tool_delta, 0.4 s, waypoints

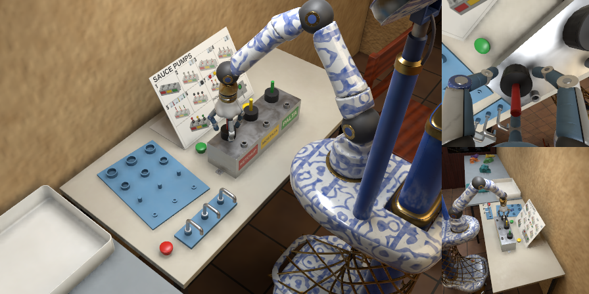R 10 1220 1257, 0 100 1, 94 0 -33, 66, tips 0 -41 147, 36 20 147, -35 21 146. Base. Camera 2153, -1 72 69, 100 1 0

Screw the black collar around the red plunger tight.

R500500500500500500491t500505500i496498500m504497500 B500500500
